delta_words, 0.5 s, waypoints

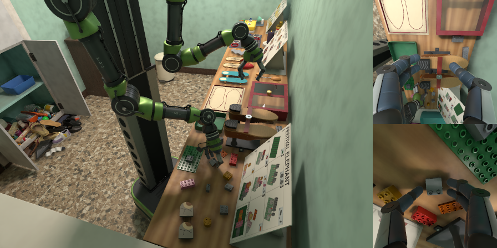R 68 845 681, 0 100 0, -46 -1 89, 47, tips 0 -32 146, 12 31 147, -12 31 147. L 279 579 988, -1 100 0, 92 1 -38, 58, tips 0 38 145, 12 -37 147, -12 -37 147. Base. Camera 869, -5 66 75, 100 8 0

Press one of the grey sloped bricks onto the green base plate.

R down 5 tipaway 0 close 18t500510500i500491500m500491500 L right 0 tipaway 0 open 1t500500501i500500500m500500500 B500500500
